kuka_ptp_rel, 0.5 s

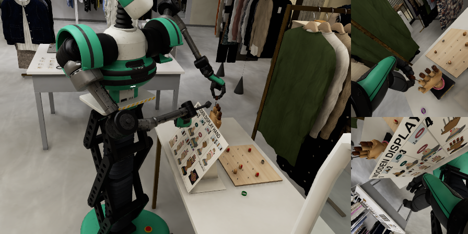R joints 41 -7 -87 80 82 -64 95, 99 292 260, -88 46 -12, 23 18 -96, 28, tips 15 25 124, 21 69 125, 4 68 125, -12 69 122, -28 71 109. L joints 58 142 -115 125 2 -16 102, 100 593 275, 4 4 -100, -72 -69 -6, 10, tips 15 -35 124, 24 -59 125, 6 -60 125, -10 -43 56, -22 -42 51. Torso joints 453. Base. Camera 909 -697 937, -57 67 -48, 72 69 10

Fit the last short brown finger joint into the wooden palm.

R: GRIP(28.3)
L: PTP_REL {A1 1.81, A2 -2.25, A3 -2.13, A4 -3.20, A5 0.14, A6 1.98, A7 0.25}
L: GRIP(0.0)
